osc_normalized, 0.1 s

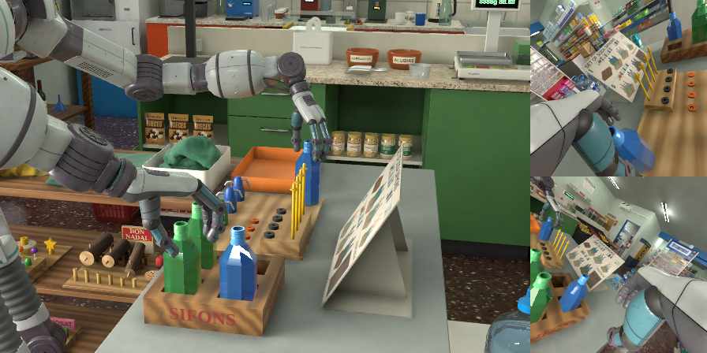R 480 -446 255, 30 10 -95, 89 32 32, 49, tips 22 23 153, 30 93 154, 6 93 154. L 790 370 173, 0 0 -100, -51 86 0, 86, tips 21 -5 153, 34 -111 155, 9 -111 154. Camera 538 -1571 743, 6 95 -32, 100 -6 1

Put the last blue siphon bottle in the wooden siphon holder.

[0.000, 0.000, 0.000, 0.000, 0.000, 0.000, 0.17, 0.000, 0.000, 0.000, 0.000, 0.000, 0.000, 0.000, 0.000, 0.000, 0.005, 0.001, -0.077, 0.000, 0.000, 0.000, -0.45, 0.000, 0.000, 0.000, 0.000, 0.000, 0.000, 0.000, 0.000, 0.000]
